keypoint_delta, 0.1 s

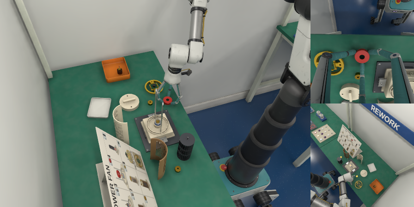R 90 966 808, -8 100 -3, -17 -4 -98, 43, tips 0 -28 200, 24 14 200, -25 14 200. Base. Camera 979, 2 78 63, 100 -3 0

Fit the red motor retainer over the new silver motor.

R500501500497499482502500516t500511497i489493497m513493496 B500500500
